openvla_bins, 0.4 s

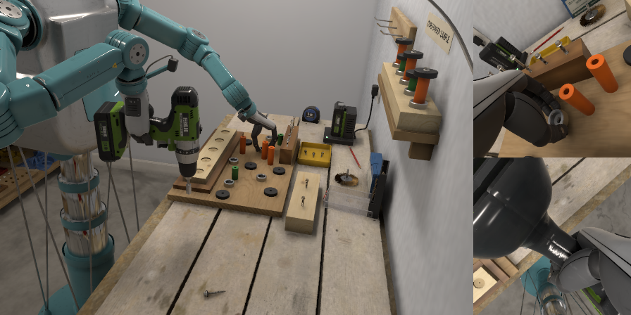R -204 -59 997, 7 29 96, -11 95 -28, 0, tips 15 58 109, 21 44 88, 5 37 78. L 93 -35 1459, -4 90 44, -96 10 -27, 25, tips 15 -27 124, 22 -66 125, 4 -67 126. Base. Camera 648, 3 -90 -44

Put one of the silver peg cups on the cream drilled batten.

128 128 128 128 128 128 0 128 128 128 128 128 128 128 128 128 105 89 128 128 128 128 26 128 131 130 128 126 129 128 127 128 128 128 128
